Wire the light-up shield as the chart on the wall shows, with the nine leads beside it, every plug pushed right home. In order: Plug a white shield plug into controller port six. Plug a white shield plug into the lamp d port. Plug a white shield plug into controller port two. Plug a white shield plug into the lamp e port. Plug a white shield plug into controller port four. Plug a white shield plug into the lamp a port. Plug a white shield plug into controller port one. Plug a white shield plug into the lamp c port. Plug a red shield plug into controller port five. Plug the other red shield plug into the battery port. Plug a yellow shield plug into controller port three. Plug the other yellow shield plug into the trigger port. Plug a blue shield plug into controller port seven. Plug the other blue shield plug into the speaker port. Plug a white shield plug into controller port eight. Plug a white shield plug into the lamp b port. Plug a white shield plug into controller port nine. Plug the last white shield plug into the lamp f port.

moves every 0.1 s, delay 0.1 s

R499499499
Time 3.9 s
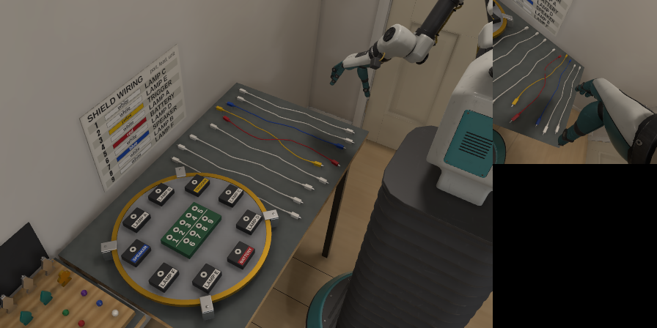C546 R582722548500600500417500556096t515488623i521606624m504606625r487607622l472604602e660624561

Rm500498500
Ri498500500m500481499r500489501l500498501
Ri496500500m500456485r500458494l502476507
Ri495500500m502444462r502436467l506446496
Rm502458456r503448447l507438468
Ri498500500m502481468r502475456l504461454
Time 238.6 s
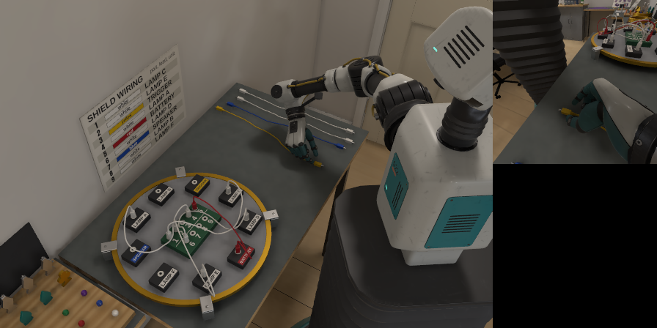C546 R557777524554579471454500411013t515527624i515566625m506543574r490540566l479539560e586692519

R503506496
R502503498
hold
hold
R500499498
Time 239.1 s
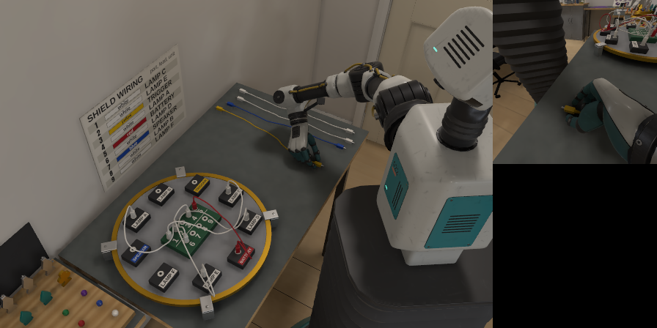C546 R558781523554579471454500411013t515527624i515566625m506543574r490540566l479539560e586695517

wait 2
Rt499504500i500495500
hold
Ri500495500
Rt499504500i500495500
Rt499504500i500495500
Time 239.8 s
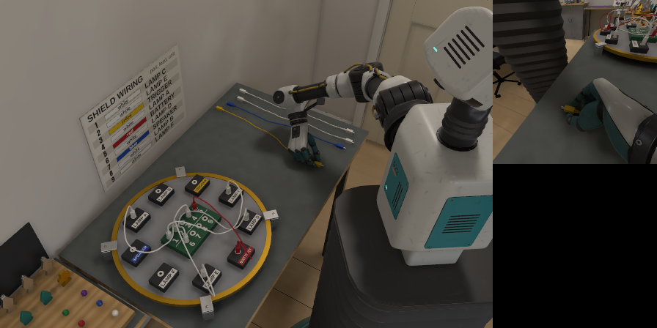C546 R558781523554579472454500411008t516530624i516562626m506543574r490540566l479539560e586695517

Rt499504500i500494500
Rt499505500i501494500
Rt499505500i501494500
Rt499506498i501493497
Rt500515494i502484493m500500497r500500497l500501498
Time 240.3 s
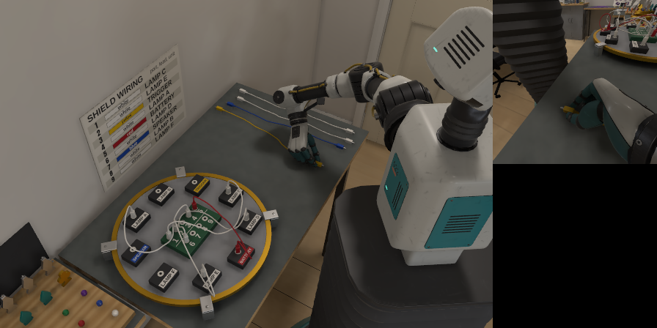C546 R558781523554579472454500411002t516533625i516557627m506543574r490540566l479539560e586695517

Rt501524490i504476488l501500497
Rt502526489i505476488m500500497r500500497l501501497
R500498498m500500497r500500497l501501498
Ri504476488m500500497r500500497l501500498
Rt501523492i504478490m500500497r500500497l500500498
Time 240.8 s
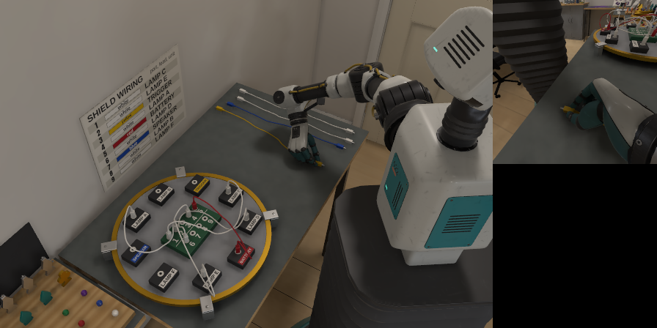C546 R558781523554579472454500411000t516534624i516555625m506544570r490540562l479540556e586695517

Rt501515495i503485494m500500497r500500497l500500498
Rt500511497i502489496m500500497l500500498
Rm500500497r500501497l500501498
Rm500500497l500501498
R500496499l500501498
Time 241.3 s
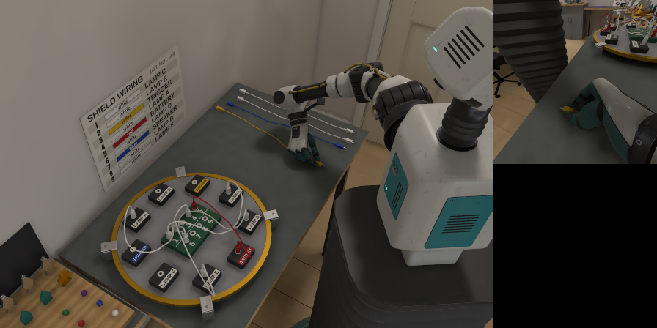C546 R558781523554579471454500411001t516534624i517556626m506544566r490540558l479540553e586695517

R499493499
R497487500t501512496m500501499r499501499l500501499
R494482499500500501500
R488478496499498503500
R481476492498496505500r500502499
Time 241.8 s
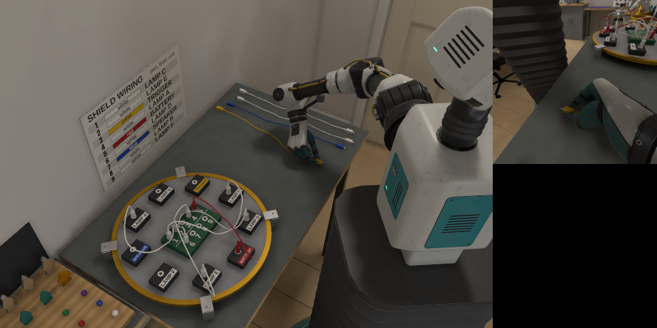C546 R557778523554579472454499411001t516534624i517556626m506545563r490542556l478542551e586691519

R471475486497494508500
R465476480496492511500
R459477475495491514500
R457478473494490516500
R456478472494489516500t502515495i501486494
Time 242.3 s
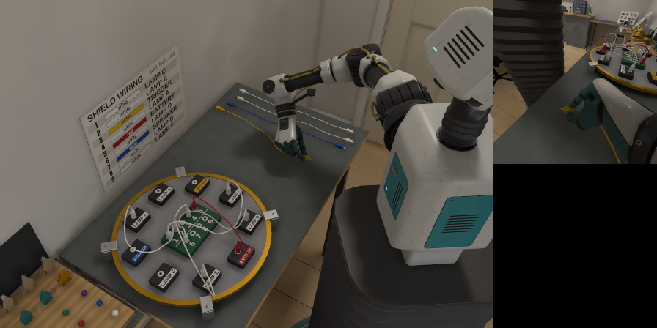C546 R544768517545585473464489407001t516534624i517556626m506545563r490543556l478542551e583684522

R457478471494489517500t503517494i502483493
R458477471495490517500t503520493i503481492
R461477472496491517500t503522492i504479491
R467479475496492514500t503524490i505477489
R473483479497493512500t503525490i505475488
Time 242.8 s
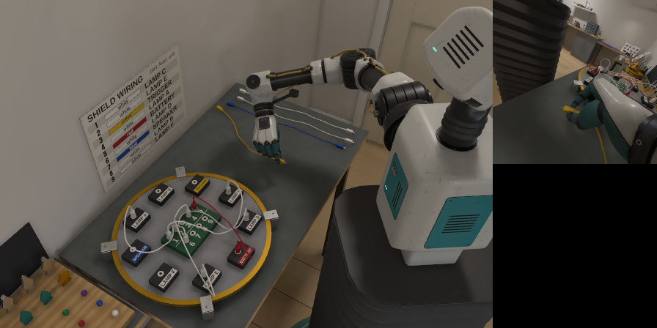C546 R523758505526592472485475404001t517534624i516556626m506545563r490543556l478542551e578686521

R481488485497495508500
R488491491499497506500t502517494i504482492m500500499
R494495495t501511497i502488496
hold
Rt502511497i495487495
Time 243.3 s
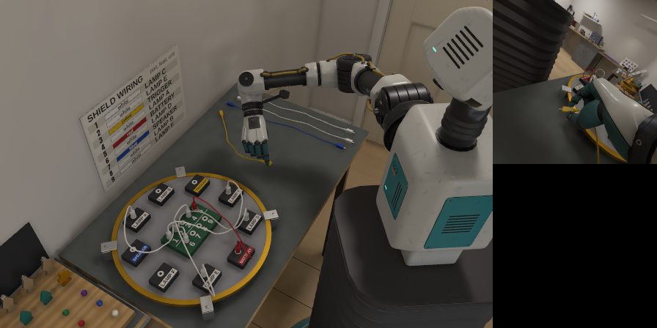C546 R514753499516594470496470405000t516535624i523555626m506545562r490543556l478542551e576689520

Rt504512496i500488495
hold
hold
hold
R501499499t500512496
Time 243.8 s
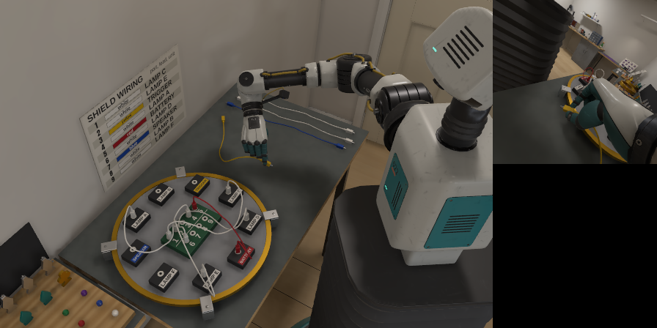C546 R514754498516594470496470405001t518534624i516556626m506545562r490543556l478542551e576689520

hold
hold
hold
B498498505
B494494519
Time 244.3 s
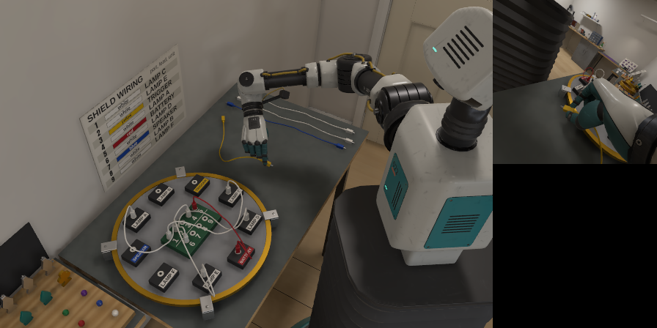C546 R514754499516594470496470405001t518534624i516556626m506545562r490543556l478542551e576689520

B489487537
B485482551
B483481554
B485484546
Rt499512497 B491490529
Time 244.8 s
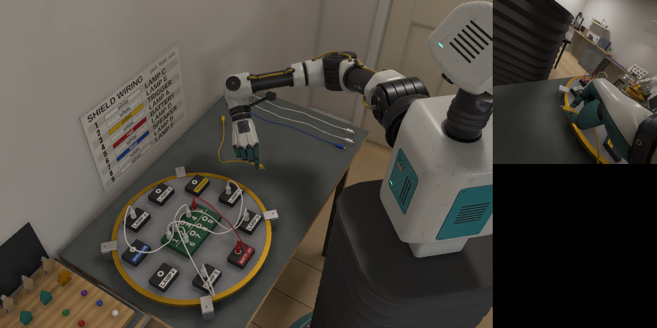C546 R507754495520594472508470405001t518534624i516556626m506545562r490543556l478542551e565690524

hold
hold
hold
hold
hold
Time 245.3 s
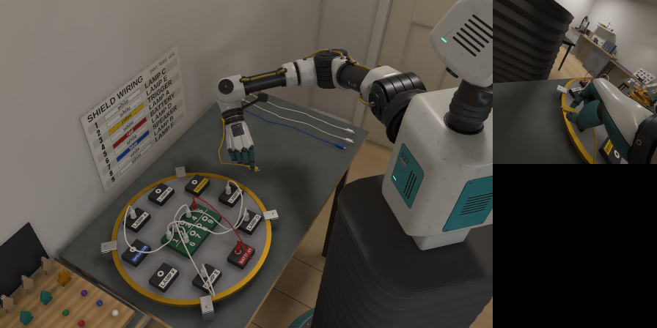C546 R504753492521594474513470405002t517534625i516556626m506545562r490543556l478542551e561689525

hold
hold
hold
hold
R498496497500499501500
